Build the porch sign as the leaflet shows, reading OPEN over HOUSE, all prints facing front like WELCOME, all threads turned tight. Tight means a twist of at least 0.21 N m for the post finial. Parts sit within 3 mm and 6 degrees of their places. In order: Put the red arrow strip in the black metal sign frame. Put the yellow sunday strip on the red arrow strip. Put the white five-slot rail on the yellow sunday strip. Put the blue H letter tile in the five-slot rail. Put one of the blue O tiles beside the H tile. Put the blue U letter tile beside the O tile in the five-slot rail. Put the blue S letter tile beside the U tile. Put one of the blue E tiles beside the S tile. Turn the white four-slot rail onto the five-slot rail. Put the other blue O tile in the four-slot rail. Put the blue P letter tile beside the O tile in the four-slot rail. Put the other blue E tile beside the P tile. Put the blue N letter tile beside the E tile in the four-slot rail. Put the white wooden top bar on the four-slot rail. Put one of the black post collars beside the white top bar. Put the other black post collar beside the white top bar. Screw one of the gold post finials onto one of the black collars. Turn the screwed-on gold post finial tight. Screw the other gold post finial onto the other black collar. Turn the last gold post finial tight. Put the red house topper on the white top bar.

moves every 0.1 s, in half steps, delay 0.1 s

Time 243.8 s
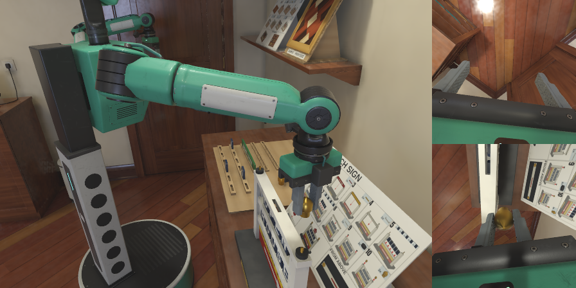C527 R536599366500600500593500536029e448532393 L401573672500600499433500574110e309533671

R474478431
R480488454
R489506476
R496520493
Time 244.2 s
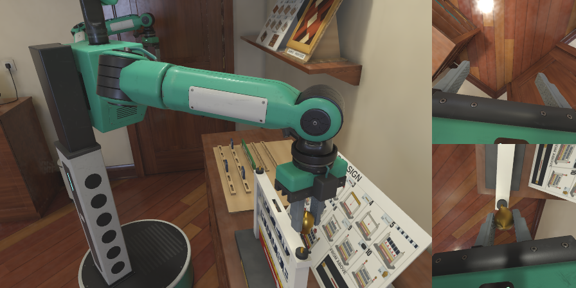C527 R531595350500600500593500537029e448533392 L401573672500600499433500574110e310533672

R497516500
hold
hold
hold
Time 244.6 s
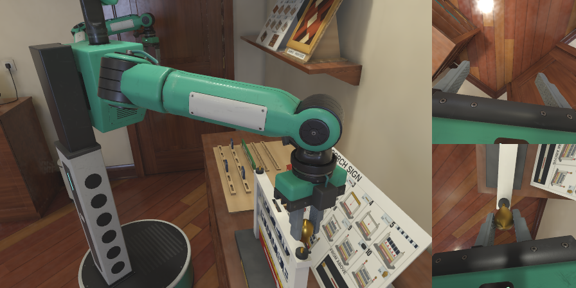C527 R530598349500600500593500537029e448535392 L401573672500600499433500574110e310533672

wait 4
R497498500
R497502500499500499500
R497508500
R496508499496500499500
R497508500
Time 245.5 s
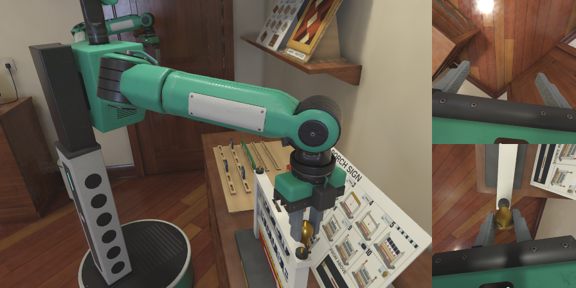C527 R530599349501600499593500537029e448535392 L401573672500600499433500574110e310533672

R497508500
R497508500499500499500
R497508500
R494508500
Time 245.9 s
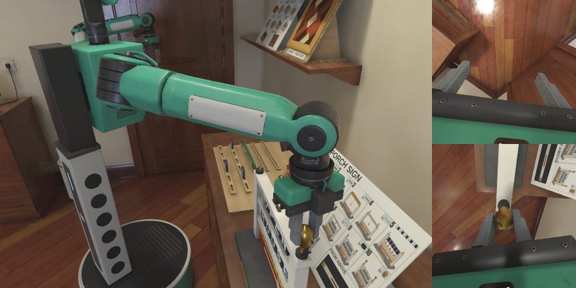C527 R531602349501600497593500537029e448535392 L401573672500600499433500574110e310533672

R497508500
R497508500
R497508500
R497508500
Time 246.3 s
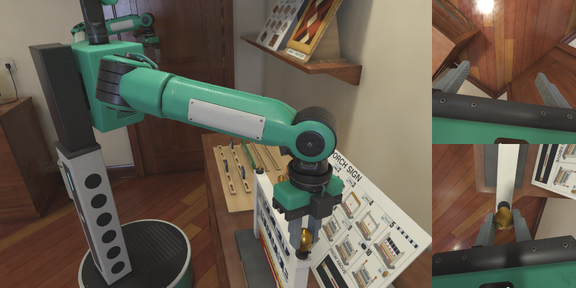C527 R531604349501600497593500537029e447536392 L401573672500600499433500574110e310533672

R497508500
R497508500
R497508500
R497498500
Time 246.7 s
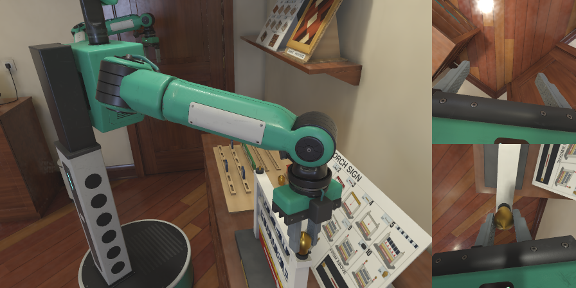C527 R530606349501600497593500537029e448536392 L401573672500600499433500574110e310533672

hold
hold
hold
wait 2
R497498500500504500504
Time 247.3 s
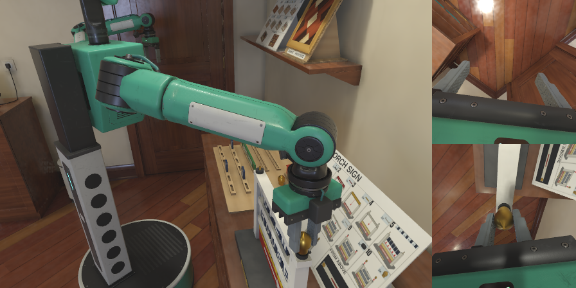C527 R530606349501600497593500537029e448536392 L401573672500600499433500574110e310533672

R497498500501530499500
R497498500500560497500
R497498500500586497500
R497498500501600496500
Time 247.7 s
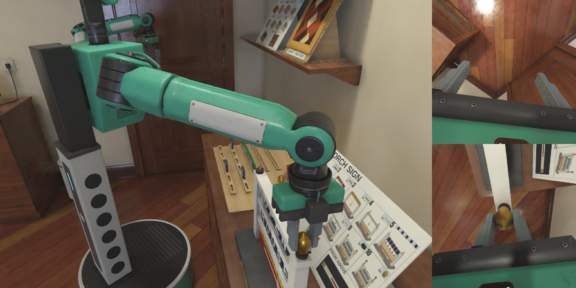C527 R530606349501600496600500508029e448535392 L401573672500600499433500574110e310533672

R497498500501606496500e503490503
R497498500501602496500
R497498500501578496500
R497498500501552496500
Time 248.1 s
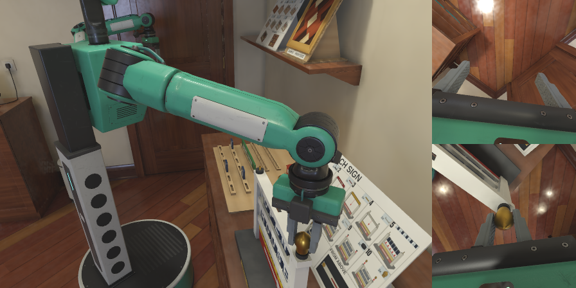C527 R530606349500600497579498439029e450532393 L401573672500600499433500574110e310532672

R497498500500540497500
R497498500500536497500
R497498500500536497500
R497498500500540497500
